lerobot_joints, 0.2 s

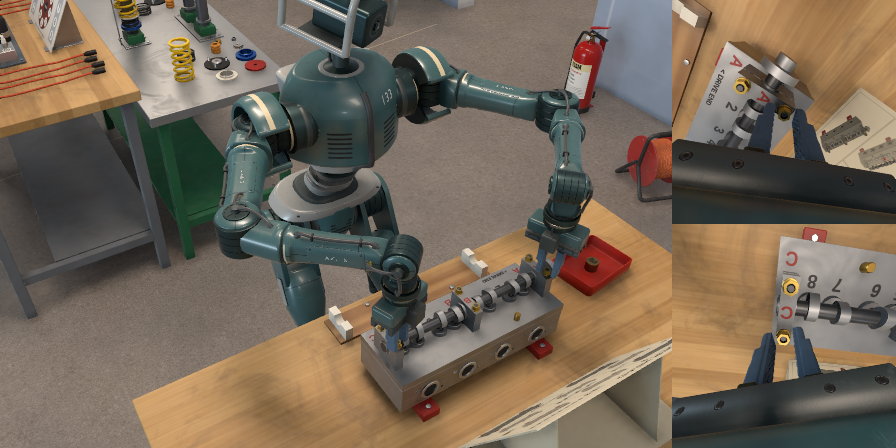R joints 90 33 -87 78 90 -94 -156, 547 -185 182, 0 0 -100, -36 93 0, 22. L joints 92 34 -89 78 91 -93 156, 546 190 181, 0 0 -100, 93 37 0, 22. Torso joints 412. Base. Camera 1218 -687 1162, -67 37 -64, 50 87 -2
{"right_j1.pos": 90.4, "right_j2.pos": 33.2, "right_j3.pos": -86.6, "right_j4.pos": 77.9, "right_j5.pos": 89.7, "right_j6.pos": -93.7, "right_j7.pos": -156.1, "right_grip.pos": 20, "left_j1.pos": 91.6, "left_j2.pos": 33.9, "left_j3.pos": -88.5, "left_j4.pos": 78.2, "left_j5.pos": 90.9, "left_j6.pos": -92.5, "left_j7.pos": 156.0, "left_grip.pos": 20, "t1.pos": 412.1, "forward.pos": 0.0, "left.pos": 0.0, "turn_left.pos": 0.0}

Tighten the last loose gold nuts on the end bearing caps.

{"right_j1.pos": 90.3, "right_j2.pos": 33.2, "right_j3.pos": -86.6, "right_j4.pos": 77.9, "right_j5.pos": 89.6, "right_j6.pos": -93.6, "right_j7.pos": -155.9, "right_grip.pos": 0, "left_j1.pos": 91.6, "left_j2.pos": 34.0, "left_j3.pos": -88.5, "left_j4.pos": 78.2, "left_j5.pos": 90.9, "left_j6.pos": -92.5, "left_j7.pos": 156.0, "left_grip.pos": 0, "t1.pos": 412.1, "forward.pos": 0.0, "left.pos": 0.0, "turn_left.pos": 0.0}
